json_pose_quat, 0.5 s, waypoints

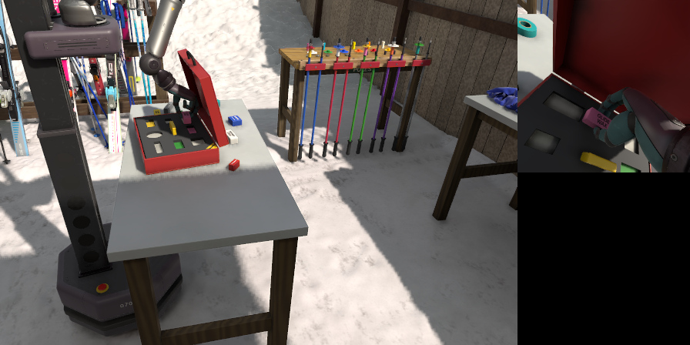R 354 -21 890, 0 0 -100, 100 -8 0, 23, tips 15 26 124, 24 64 125, 7 64 126, -10 42 56, -22 41 51. Base. Camera 83 -1382 1471, 34 78 -52, 92 -38 3
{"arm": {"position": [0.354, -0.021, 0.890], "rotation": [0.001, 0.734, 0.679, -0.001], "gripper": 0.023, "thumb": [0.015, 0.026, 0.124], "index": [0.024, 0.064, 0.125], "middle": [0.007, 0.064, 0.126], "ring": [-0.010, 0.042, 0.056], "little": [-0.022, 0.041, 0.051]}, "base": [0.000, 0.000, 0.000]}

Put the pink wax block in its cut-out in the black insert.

{"arm": {"position": [0.363, -0.055, 0.872], "rotation": [0.001, 0.714, 0.700, -0.001], "gripper": 0.008, "thumb": [0.016, 0.043, 0.120], "index": [0.022, 0.056, 0.123], "middle": [0.006, 0.054, 0.121], "little": [-0.021, 0.041, 0.052]}}
